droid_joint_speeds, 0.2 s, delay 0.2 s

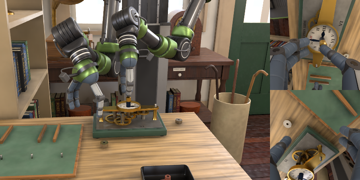R joints 37 6 119 38 -104 128, 445 -413 102, 0 0 -100, -85 -53 0, 93, tips 0 -56 146, 12 54 147, -12 55 147. L joints -61 30 90 -29 -92 -137, 403 -263 132, -2 0 -100, 98 -18 -2, 19, tips 0 18 144, 12 -18 147, -12 -18 147. Torso joints 642. Base. Camera 1266 -559 441, -89 33 -32, 34 94 2

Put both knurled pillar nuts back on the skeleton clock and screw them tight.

[0.00, 0.00, 0.00, 0.00, 0.00, 0.00, 0.26, 0.000, 0.000, 0.000, 0.000, 0.000, 0.000, 0.000, 0.000, 0.000, 0.07, 0.06, -0.18, 0.03, 0.14, 0.01, 0.83, 0.000, -0.013, -0.006, 0.000, 0.000, 0.000, 0.000, 0.000, 0.000, 0.001, 0.000, 0.000, 0.00]
